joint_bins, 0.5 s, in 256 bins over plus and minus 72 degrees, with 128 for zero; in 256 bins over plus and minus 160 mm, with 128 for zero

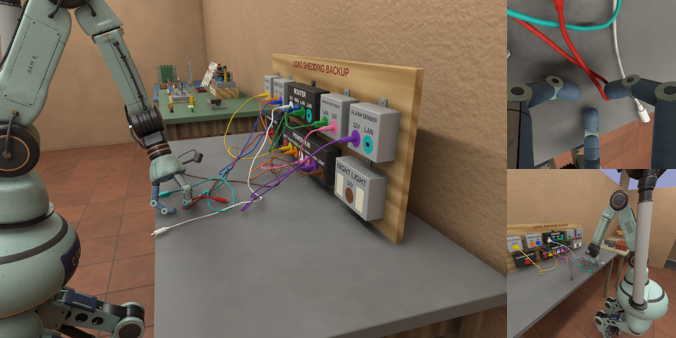R joints -15 12 142 102 -33 30, 323 -34 9, 24 -44 -86, -56 -79 25, 29, tips 0 -22 133, 22 12 133, -19 11 132. Torso joints 171. Base. Camera 319 -869 424, 22 91 -35, 97 -25 -4

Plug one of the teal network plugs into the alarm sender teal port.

128 122 128 137 126 118 51 128 128 128 126 128 128 128 128 128 128 128 128 128
